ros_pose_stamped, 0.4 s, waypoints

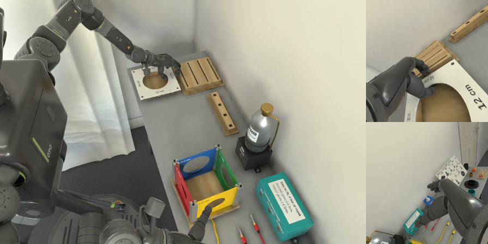R 499 -283 471, 67 57 -48, 66 -75 1, 96, tips 15 -12 123, 21 106 124, 4 106 125, -13 107 122, -28 104 102. L 389 592 38, 25 7 -97, -93 -26 -26, 42, tips 15 -17 125, 24 -74 125, 6 -74 125, -10 -40 66, -22 -40 59. Base. Camera 399 -489 1130, 2 59 -80, 100 -4 0
right_pose: {position: {x: 0.4989, y: -0.2827, z: 0.4714}, orientation: {x: -0.804, y: -0.303, z: -0.480, w: 0.175}}
right_gripper: {position: 0.0960}
right_thumb: {thumb_x: 0.0150, thumb_y: -0.0120, thumb_z: 0.1231}
right_index: {index_x: 0.0211, index_y: 0.1057, index_z: 0.1242}
right_middle: {middle_x: 0.0039, middle_y: 0.1063, middle_z: 0.1253}
right_ring: {ring_x: -0.0125, ring_y: 0.1067, ring_z: 0.1216}
right_little: {little_x: -0.0282, little_y: 0.1044, little_z: 0.1022}
left_pose: {position: {x: 0.3891, y: 0.5920, z: 0.0384}, orientation: {x: -0.789, y: 0.600, z: -0.081, w: 0.103}}
left_gripper: {position: 0.0417}
left_thumb: {thumb_x: 0.0149, thumb_y: -0.0174, thumb_z: 0.1246}
left_index: {index_x: 0.0239, index_y: -0.0739, index_z: 0.1251}
left_middle: {middle_x: 0.0061, middle_y: -0.0743, middle_z: 0.1251}
left_ring: {ring_x: -0.0101, ring_y: -0.0404, ring_z: 0.0658}
left_little: {little_x: -0.0217, little_y: -0.0395, little_z: 0.0590}
base: {forward: 0.0000, left: 0.0000, turn_left: 0.000}

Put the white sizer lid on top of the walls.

right_pose: {position: {x: 0.4986, y: -0.2829, z: 0.4713}, orientation: {x: -0.804, y: -0.303, z: -0.480, w: 0.176}}
left_pose: {position: {x: 0.3890, y: 0.5920, z: 0.0349}, orientation: {x: -0.789, y: 0.600, z: -0.080, w: 0.103}}
left_gripper: {position: 0.0283}
left_thumb: {thumb_x: 0.0150, thumb_y: -0.0247, thumb_z: 0.1246}
left_index: {index_x: 0.0239, index_y: -0.0672, index_z: 0.1251}
left_middle: {middle_x: 0.0061, middle_y: -0.0662, middle_z: 0.1251}
left_ring: {ring_x: -0.0101, ring_y: -0.0403, ring_z: 0.0656}
left_little: {little_x: -0.0209, little_y: -0.0396, little_z: 0.0584}
base: {forward: 0.0000, left: -0.0001, turn_left: 0.000}
